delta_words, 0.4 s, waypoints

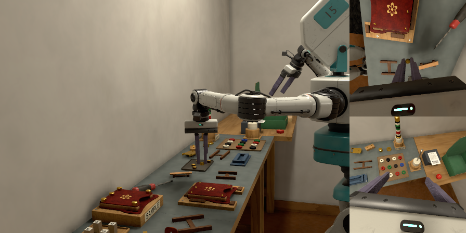R 553 207 1988, -43 82 38, 66 0 75, 128. L 94 414 1425, 0 100 0, -100 0 8, 16. Base. Camera 1338, -1 16 99, 100 4 0

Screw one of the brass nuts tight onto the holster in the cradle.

R right 0 tipaway 0 L left 9 down 1 near 68 ccw 16 close 9
